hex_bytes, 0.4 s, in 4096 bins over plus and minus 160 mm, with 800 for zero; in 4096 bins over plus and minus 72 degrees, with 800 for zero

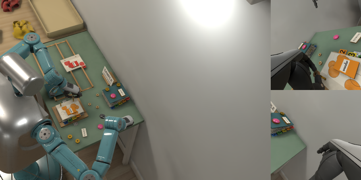R 125 1491 762, 0 100 0, 77 0 64, 72, tips 15 -12 123, 16 106 124, 6 44 74. L -180 1582 992, 0 100 0, -100 0 -9, 5, tips 18 -32 106, 18 -61 108, 6 -43 69. Base. Camera 1665, 10 82 56, 99 -12 0

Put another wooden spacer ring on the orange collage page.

8008008008008008004178008008008008008008008008007FA800871800800800F7C800800800800800800800800800800800800
